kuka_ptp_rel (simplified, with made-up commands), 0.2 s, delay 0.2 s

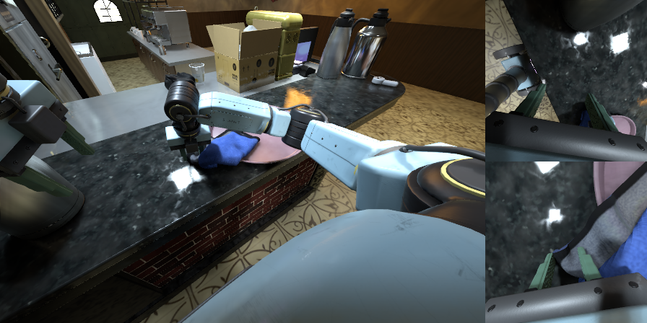R joints 66 31 -63 100 -122 99 74, 505 -141 1027, 26 -1 -97, -26 -96 -6, 41. L joints 131 27 -113 111 -65 71 -46, 402 78 1194, 17 -6 -98, 85 -50 18, 71. Torso joints 363. Camera 87 -47 1397, 58 -40 -71, -57 -82 0

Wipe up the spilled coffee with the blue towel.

R: PTP_REL {A1 3.33, A2 2.34, A3 0.26, A4 -0.65, A5 3.47, A6 0.55, A7 -1.96}
R: GRIP(54.9)
L: PTP_REL {A1 -0.03, A2 -0.05, A3 -0.01, A4 -0.03, A5 -0.01, A6 -0.01, A7 0.02}
